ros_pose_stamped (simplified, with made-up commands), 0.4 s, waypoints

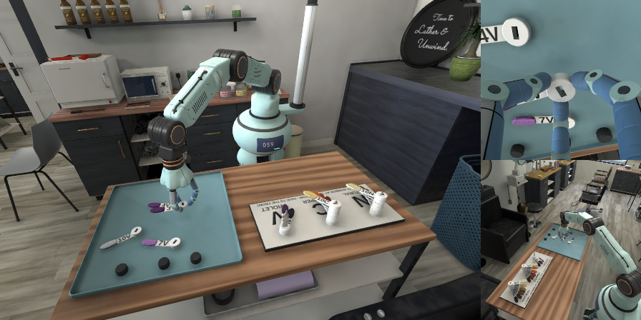R 509 -444 67, 0 -1 -100, 78 62 -1, 24, tips 0 -20 146, 17 10 146, -18 10 146. Base. Camera 1083 -363 567, -83 16 -53, 22 98 -3
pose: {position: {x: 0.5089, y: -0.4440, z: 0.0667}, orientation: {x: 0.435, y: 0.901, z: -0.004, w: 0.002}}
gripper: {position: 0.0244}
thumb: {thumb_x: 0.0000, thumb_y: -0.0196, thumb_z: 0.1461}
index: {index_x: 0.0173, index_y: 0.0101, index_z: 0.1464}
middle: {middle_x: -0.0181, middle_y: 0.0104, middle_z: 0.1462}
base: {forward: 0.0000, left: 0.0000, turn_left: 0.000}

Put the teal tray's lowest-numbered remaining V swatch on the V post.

pose: {position: {x: 0.5463, y: -0.3626, z: 0.0970}, orientation: {x: 0.631, y: 0.776, z: -0.002, w: 0.001}}
gripper: {position: 0.0096}
thumb: {thumb_x: 0.0000, thumb_y: 0.0013, thumb_z: 0.1352}
index: {index_x: -0.0097, index_y: -0.0059, index_z: 0.1285}
middle: {middle_x: 0.0089, middle_y: -0.0046, middle_z: 0.1292}
base: {forward: 0.0000, left: -0.0001, turn_left: 0.000}
